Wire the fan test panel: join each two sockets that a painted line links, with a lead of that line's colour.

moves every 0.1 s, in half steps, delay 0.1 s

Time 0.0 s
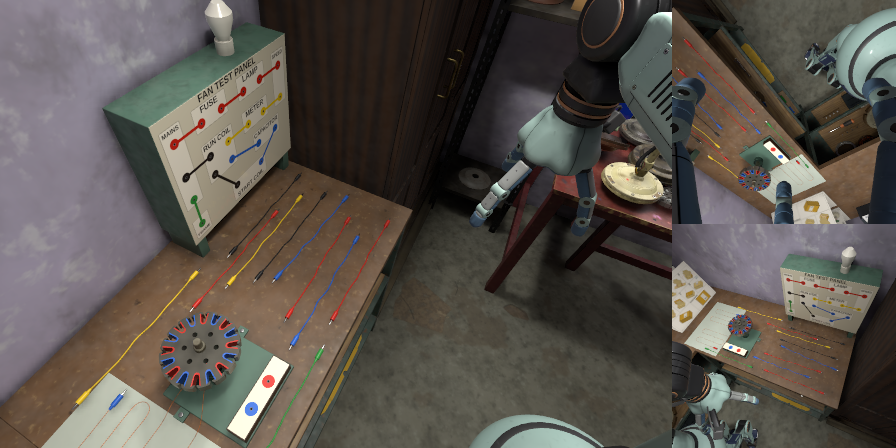C550 R573598348500600501493501400142t500418647i571541647m429541647e582558264

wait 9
Rt500501500i499500500m501500500
Rt500512500i490494500m510494500
hold
Rt500511499i491495499m509495499
Rt500507499i491495499m509495499
Rt500506500i490495500m510495500
Rt500505500i490494500m510494500
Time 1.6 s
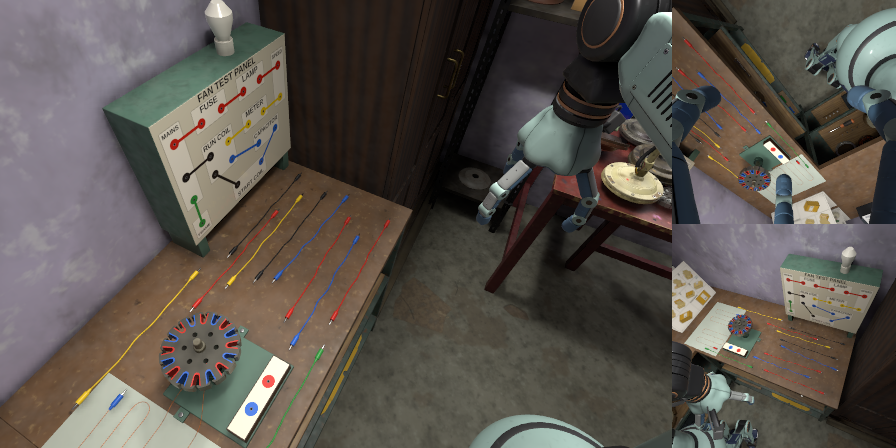C550 R573598348500600501493501400116t500433646i557533646m443533646e582558264

Rt500506500i489494500m511494500
Rt500507500i490494500m510494500
Rt500508500i490494500m510494500
Rt500508500i490494496m510494496
Rt500508500i490494493m510494493
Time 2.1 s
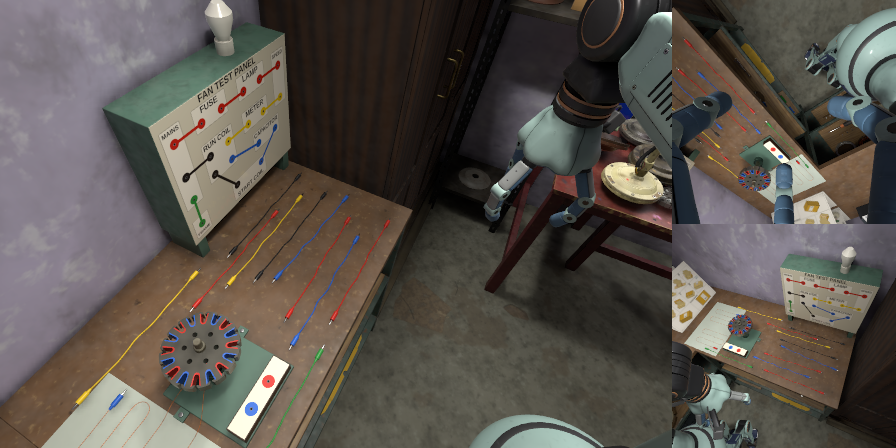C550 R573598348500600501493501400086t500444647i542524647m458524647e582558264

Rt500509500i489494488m511494488
Rt500510499i489494489m511494489
Rt500512494i490494493m510494493
Rt500512490i490494497m510494497
Rt500512488i495497499m505497499
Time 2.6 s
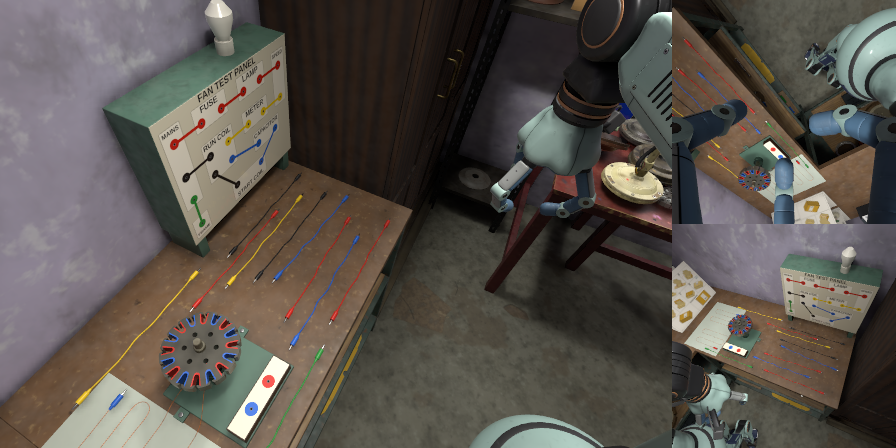C550 R573598348500600501493501400050t500459643i525515633m475515633e582558264

Rt500511491i495497499m505497499
Rt500509495i497498500m503498500
Rt500507499
Rt500505500
Rt500505500
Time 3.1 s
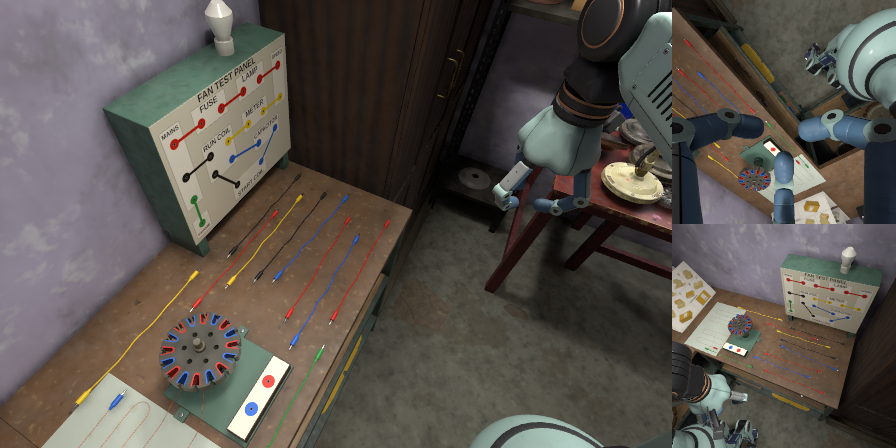C550 R573598348500600501493501400030t500474633i519511633m481511633e582558264

hold
hold
hold
B501500499
B506497490
B515492475
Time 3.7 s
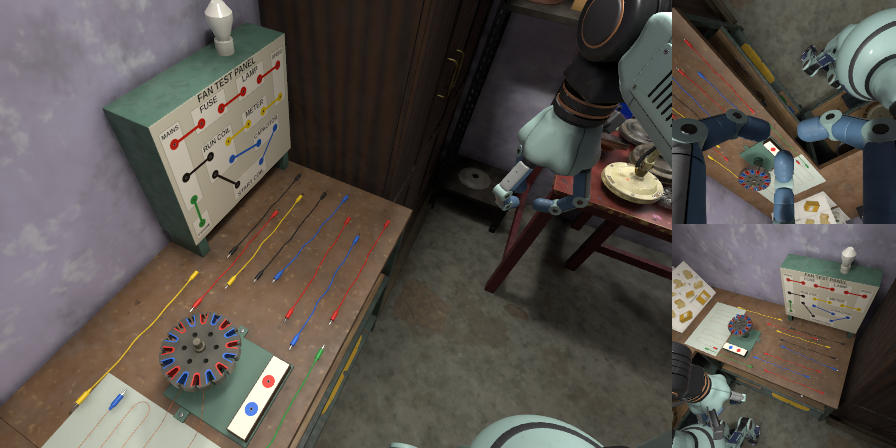C550 R573598348500600501493501400027t500478633i518511633m481511633e581558265

B525486459
B533481446
B538477437
B541475432
B541476432
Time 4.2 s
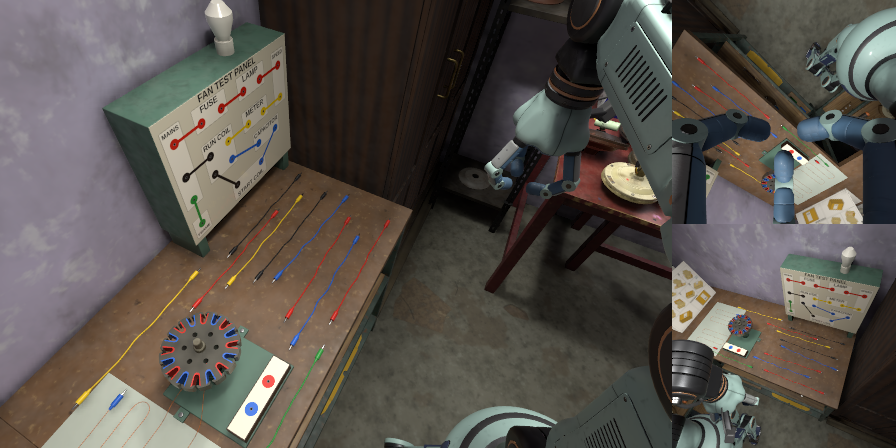C550 R574598360500600501475501403027t500478633i518511633m482511633e566558278

B539477435
B533480444
B526485456
B517490470
B508496486
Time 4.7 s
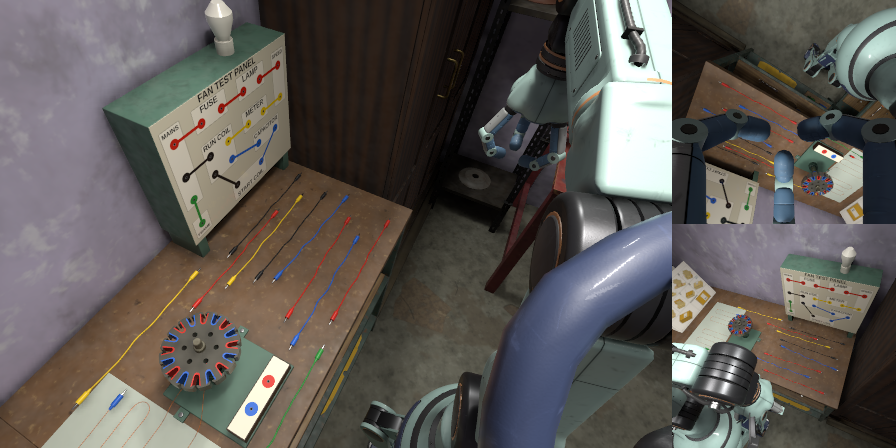C550 R578599375501600500455501411027t500478633i518511633m482511633e553558294

hold
hold
hold
hold
hold
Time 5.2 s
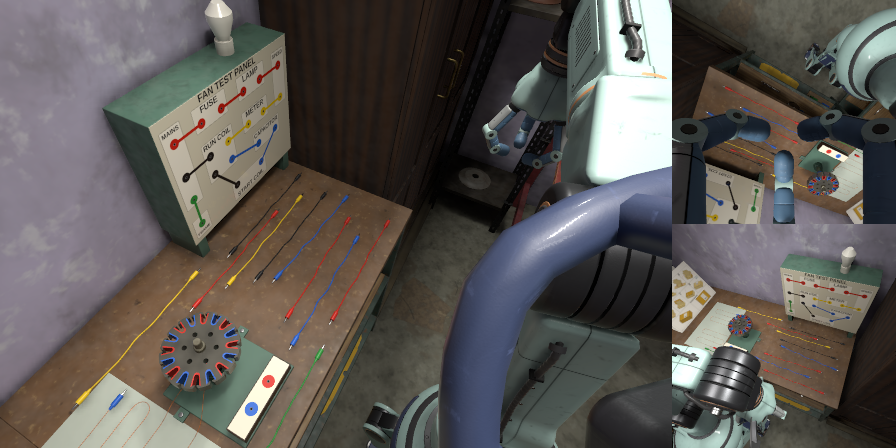C550 R579598374501600501454501411027t500478633i518511633m482511633e553558294

hold
hold
R476522516494492501500
R451546536488484502500
R433562551488482500500
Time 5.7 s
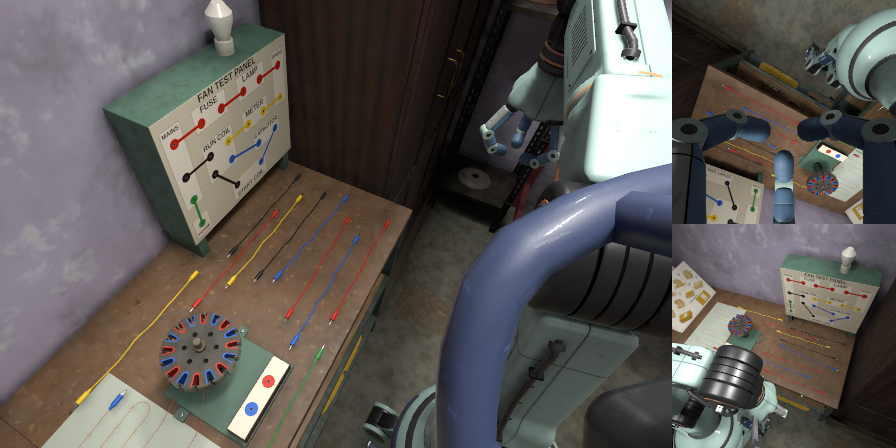C550 R575602377500600498457498410027t500478633i519511633m482511633e554558298

R424572557491484497500
R418576556495486495500
R416578556499488492500
R414580559503492491500
R416578558507494491500
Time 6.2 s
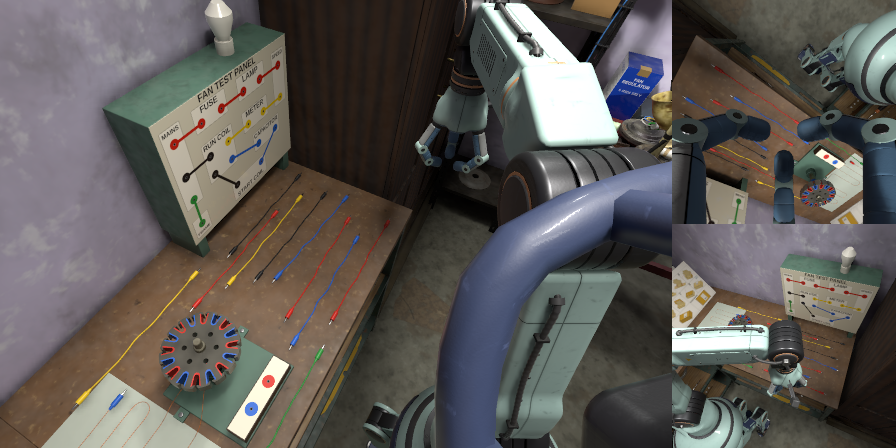C550 R554621392507599492470494405027t500478633i518511633m482511633e552561312

R416578558511496490500
R416578556513498492500
R418578556515500491500
R416578558515502493500
R416578558517502495500
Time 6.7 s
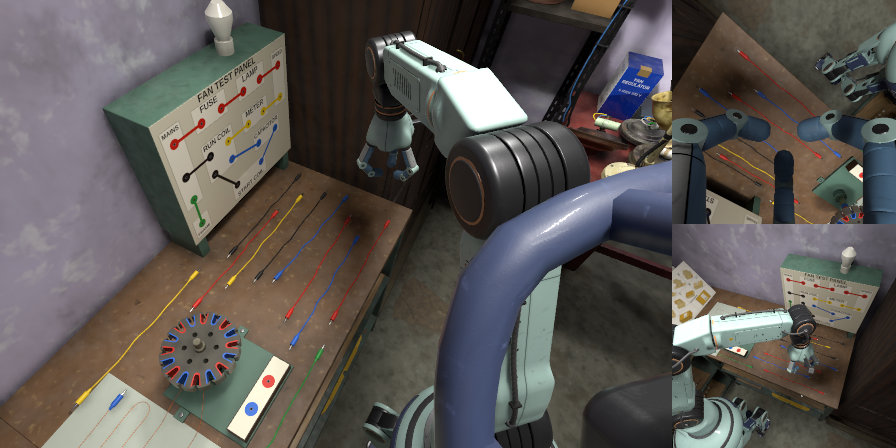C550 R532643408516599501472506404027t500478633i518511633m481511633e544568326

R416580558520502497500
R418578558520504499500
R419578560518504501500
R419578560519504503500
R417580560521504505500
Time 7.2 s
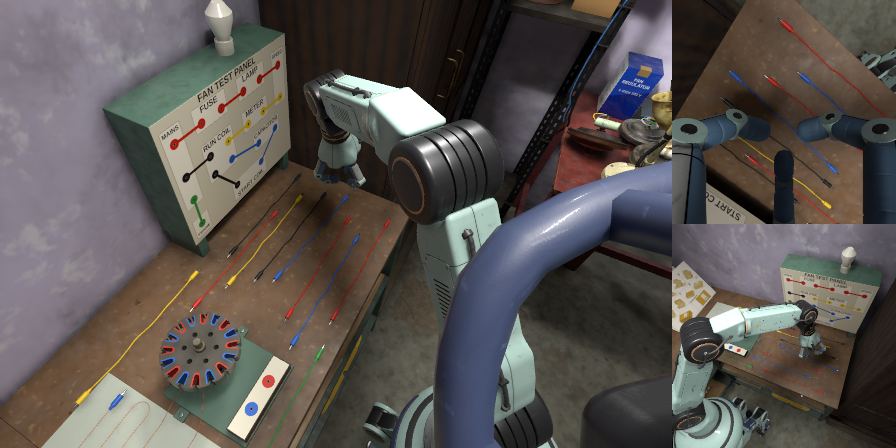C550 R509664424519597516470521407027t500478633i518511633m481511633e531580340

R418578558519502505500
R418580558519502507500
R421582560518502509500
R427582559516502510500
R444582554511500506500
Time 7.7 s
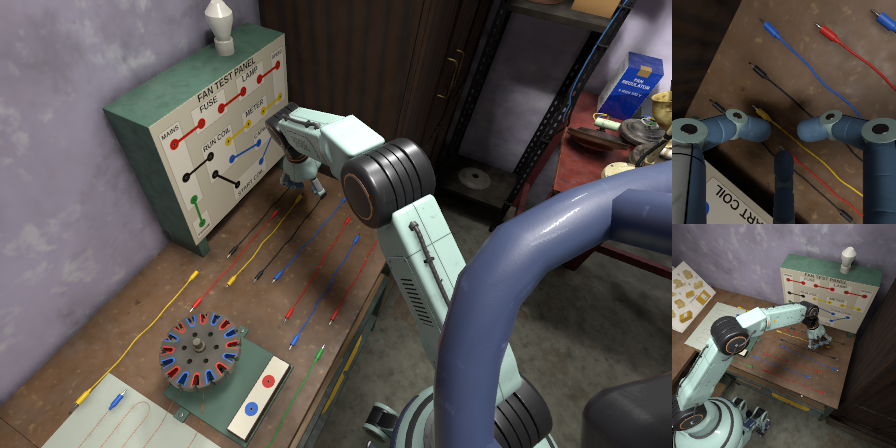C550 R487685440514594530466533412027t500478633i518511633m481511633e519600352

R467578546
R485572535
R498556525502502502500
R502532514
hold
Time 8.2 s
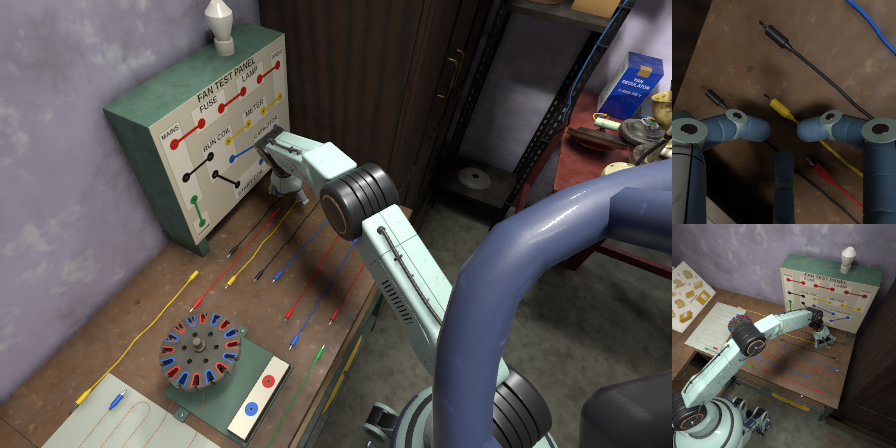C550 R480704449513593533465536413027t500478633i518511633m481511633e515616359

R502500502500500500500
hold
hold
R503514508500504500500
R507528515500506500500
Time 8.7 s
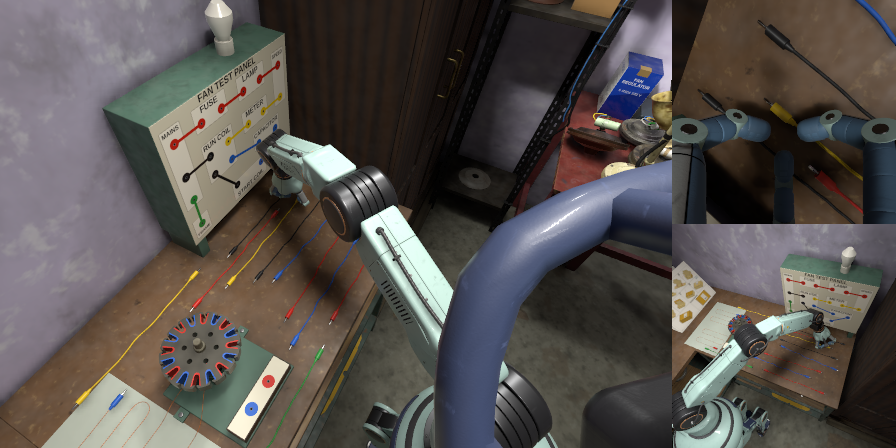C550 R480704450513593534465536414027t500478633i518511633m481511633e515617360

R509536519500508500500
R509534517500508500500
R506526509
R503520504500502500500
hold
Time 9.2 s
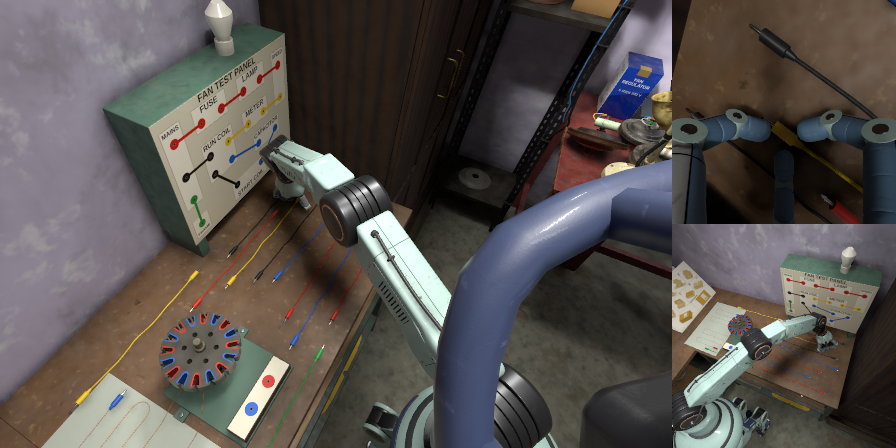C550 R482713453515593532460536416027t500478633i518511633m481511633e515626363

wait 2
R500504500
R500506500t500504500i496498500m504498500
hold
Rt500504500m504498500
Rt500499500i496498501m504498501
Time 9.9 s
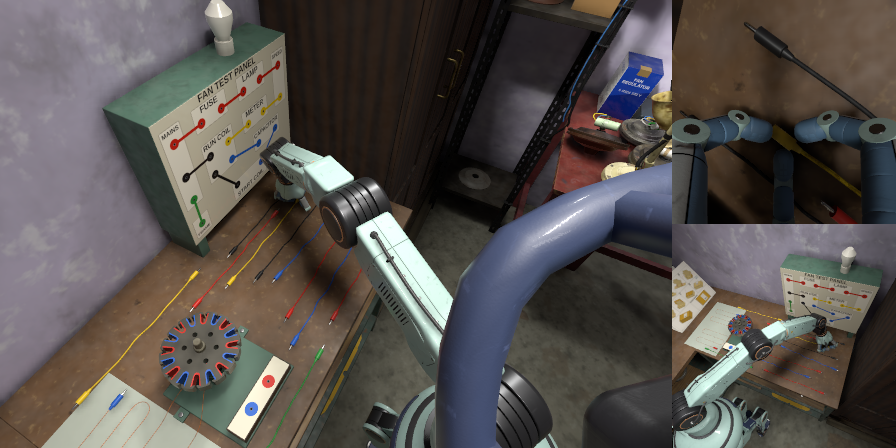C550 R482713453515593532459536416020t500481633i515508632m485508632e515626363

Ri496498500m504498500
Ri496498500m504498500
Ri496498500m504498500
Rt500501500i499500500m501500500
Rt500504498i497499498m503499498
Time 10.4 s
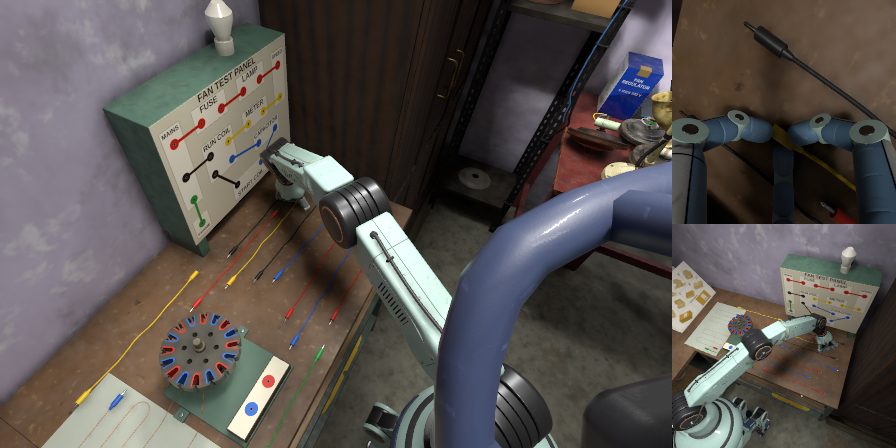C550 R482713453515593532459536416014t500480633i511506633m488506633e515626363

Ri496499497m504499497
Rt500505498i496498497m505498497
hold
hold
R500490500t500502500i495498497
R500478500502498502500
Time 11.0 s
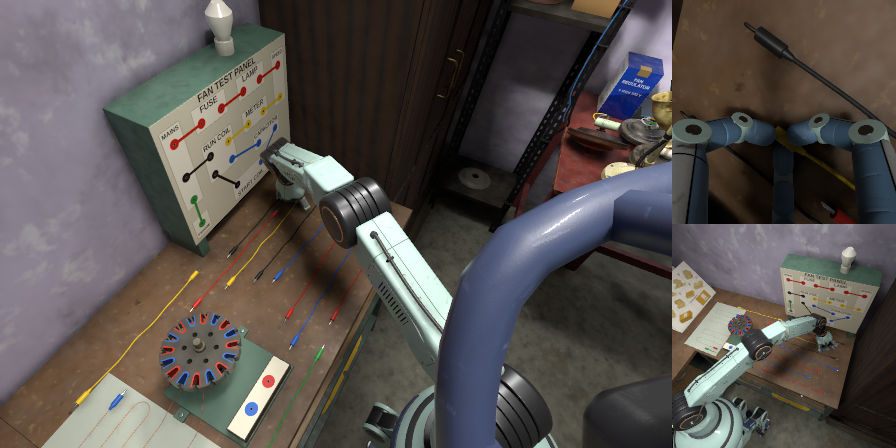C550 R482713453515593532459536416012t500483631i511505632m489506632e515626363

R500474500506492501500
R502476498510484498500i495499497
R500478498513474496500
R500478498518466497500m505499497
R502476498520460499500
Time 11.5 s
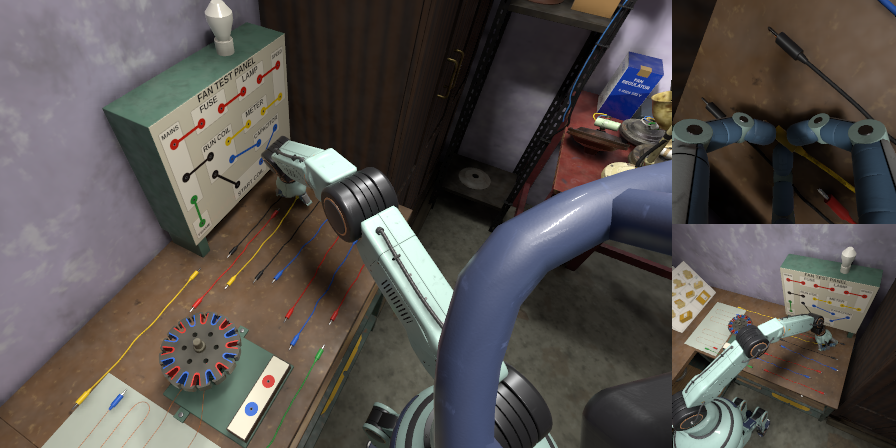C550 R482707453510590542473544414012t500484632i511505632m489505632e516613358

R504474499522456498500
R502474500525452502500i494499497
R500476500524452508500
R498476502523458515500
R497480505524464520500
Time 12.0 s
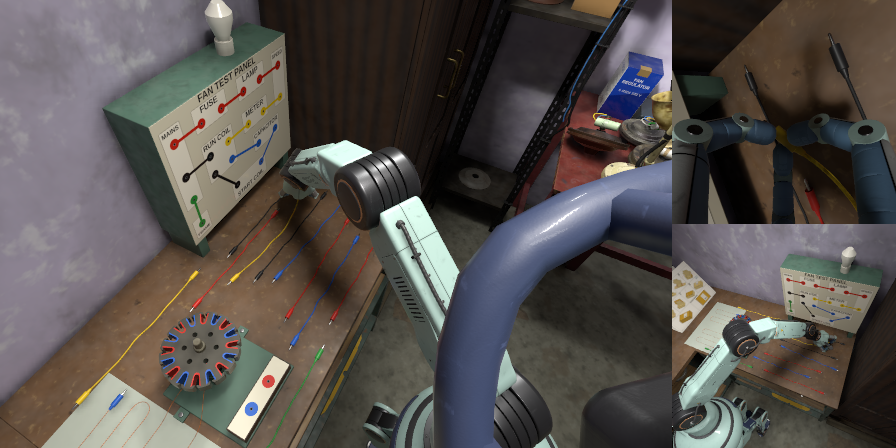C550 R482700454486578560507562422011t500484632i511505632m489505632e523599354

R491488508524466524500
R490494514526466524500i494500497m505500497
R488502514530462519500
R484508515531456517500
R483512517533454517500i495499497
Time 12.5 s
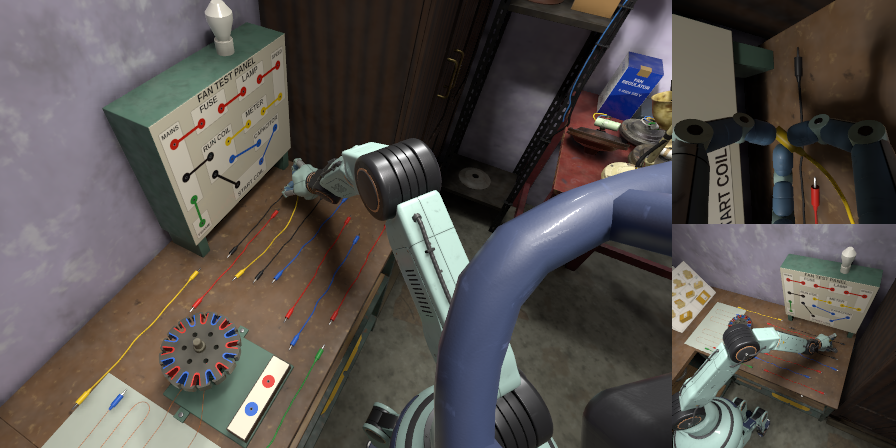C550 R478697457450556566517581444011t500484632i511506632m489506632e529602359

R481514517537452518500m506499497
R479516518538452520500
R479518518538454520500t500500501
R478518516531464517500
R478518514522476513500m506500497
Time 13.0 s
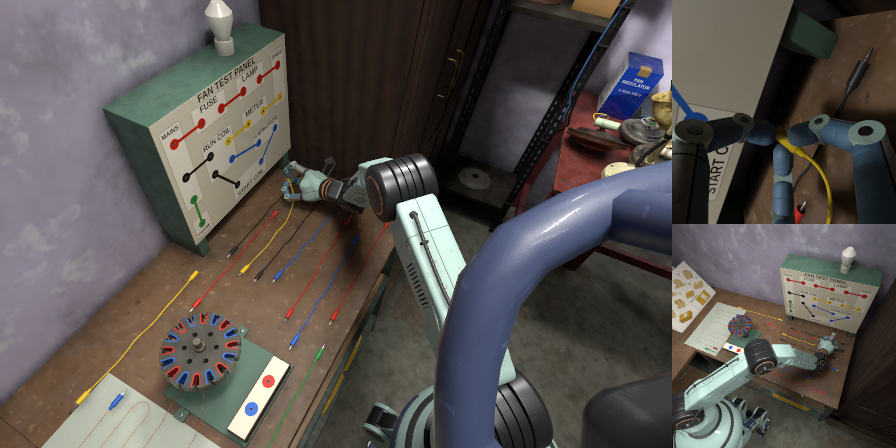C550 R471700461418526551519596482011t500484632i511506632m489506632e535623372

R476516514515486508500
R478514512509494505500t500500499
R485508507505498503500
hold
Rt500501499i496498498m505498498
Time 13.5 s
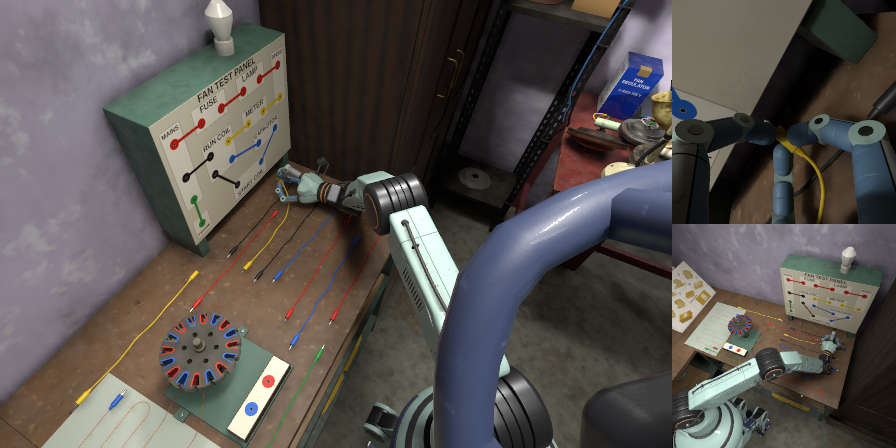C550 R466703463412516545515599494012t500484632i511506632m489506632e534633375

hold
hold
hold
R489500508t500502498i494498496m505498496
R476500514t500505497i490495493m509496493
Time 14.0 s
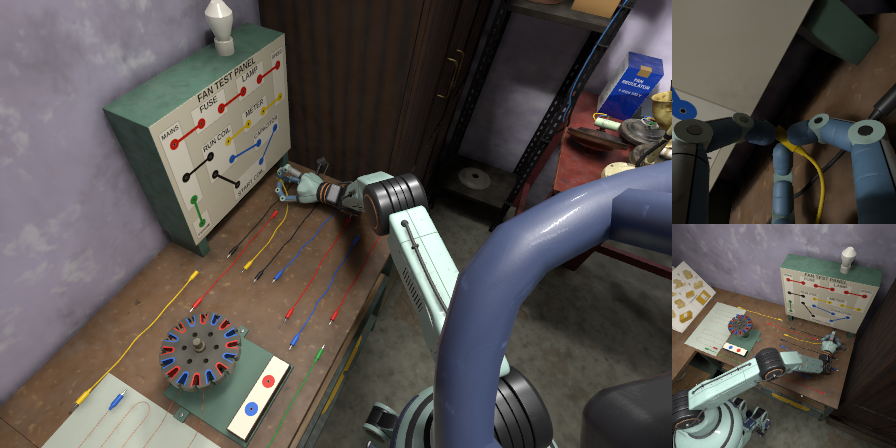C550 R466703463412516545515599494011t500484632i511506632m489505632e534633375

R472500517t500507496i488494491m512494491
R476498514
R485490509503502506500
R496486503506502511500
R504482497506500513500t500506496
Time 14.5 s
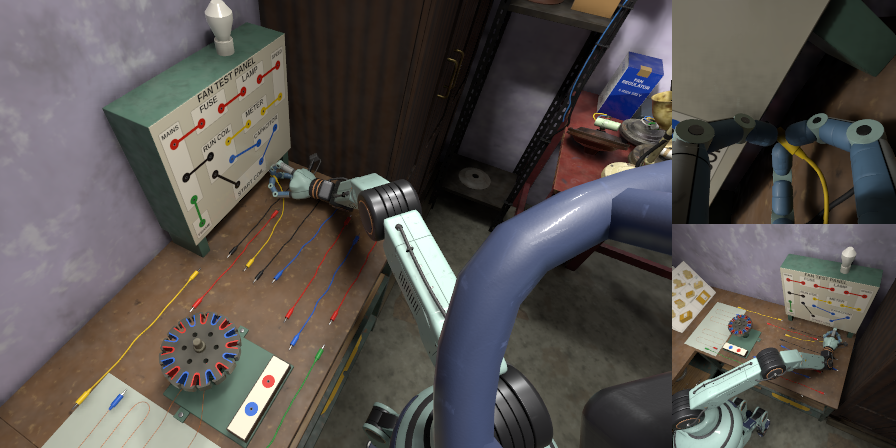C550 R460702467412513546512599495009t500485631i511504632m489504632e532637375

R506480497506500513500
R506478499506500513500i487496492m512496492
R504480499508500511500i488496492
R502488500505500507500t500503499i486495491m514495491
R504494497500500502500t500504499m514495491
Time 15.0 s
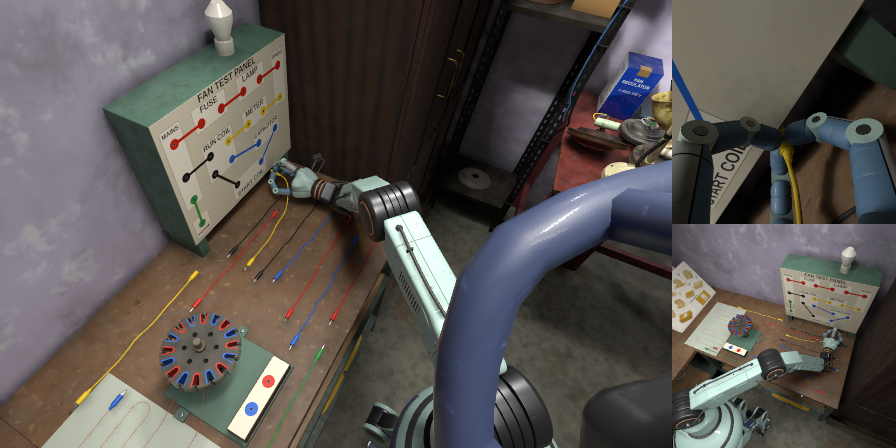C550 R462697466411501546502600501007t500489628i511503632m489503632e533638375

R516494489494502499500
R531490481489504498500t500504498i485494490
R544474474487506496500m515494490
R546456474485506496500
R532420485480502501500t500505498
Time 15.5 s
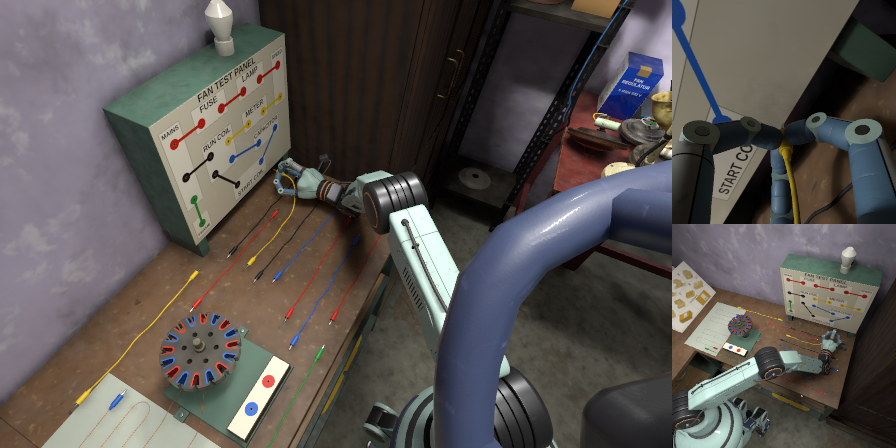C550 R469693462413506549503600493006t500490629i511503632m489503633e535623372

R511390494475498506500
R502376498471498509500
R502370500467498511500
R502372500465498512500
R502370500465498512500
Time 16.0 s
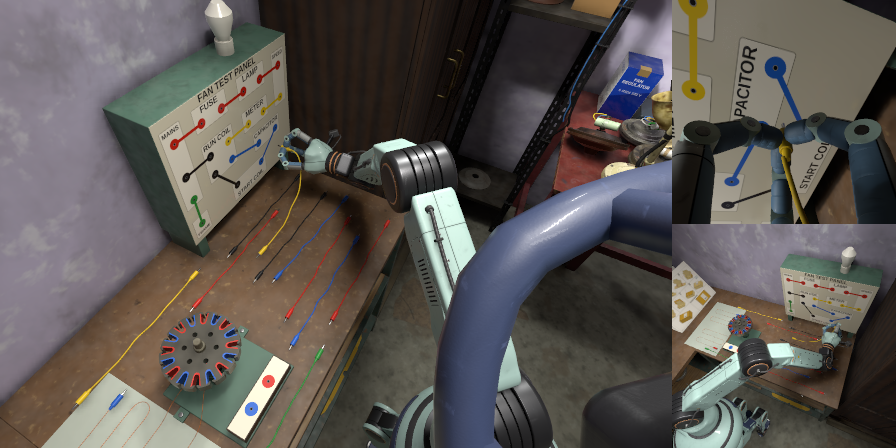C550 R472662460412512546496594467006t500490630i511503633m489503633e540600363

R502370500471498511500
R500376500477498510500
R492388503485498509500
R485412509495498507500
R476438514503498506500
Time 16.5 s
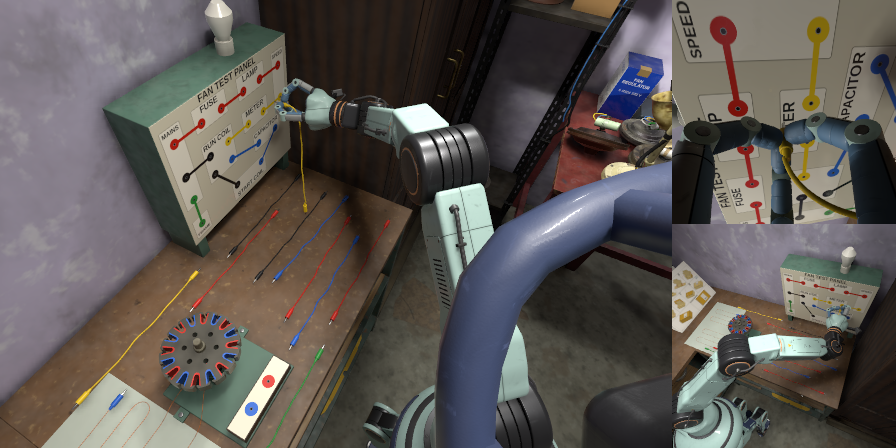C550 R471630460410514542489585448006t500490630i511503633m489503633e542589355

R470466517509496505500
R480486511
hold
hold
hold
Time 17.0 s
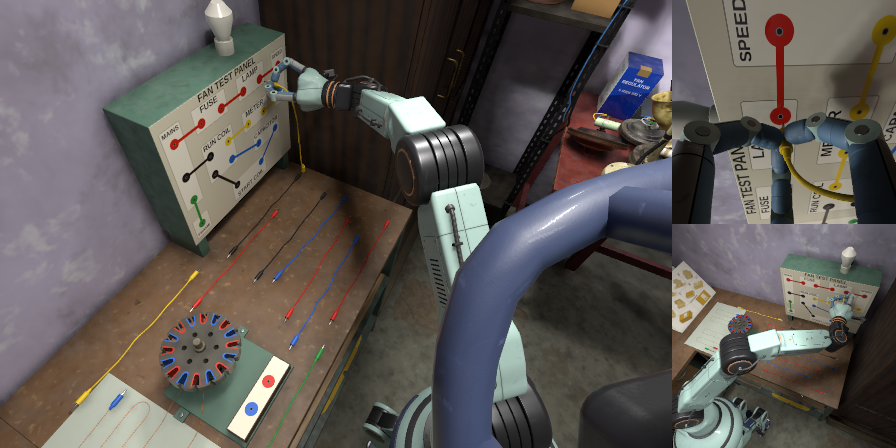C550 R467623463409510541488587451006t500490630i511503633m489503633e541591356

hold
hold
hold
hold
hold
